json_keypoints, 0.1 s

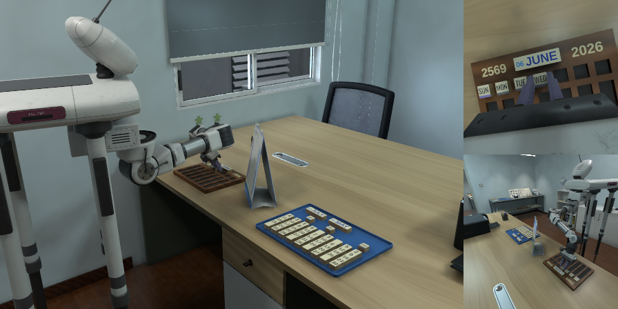R 685 510 787, 46 11 -88, 25 -97 1, 25. Base. Camera 64 -1351 1558, 33 88 -34, 93 -36 -3
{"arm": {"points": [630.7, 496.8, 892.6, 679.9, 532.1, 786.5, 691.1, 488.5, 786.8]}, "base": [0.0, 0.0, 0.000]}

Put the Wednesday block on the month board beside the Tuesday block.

{"arm": {"points": [630.4, 496.9, 891.3, 677.7, 539.6, 785.2, 692.7, 481.4, 785.5]}, "base": [0.0, 0.1, 0.000]}
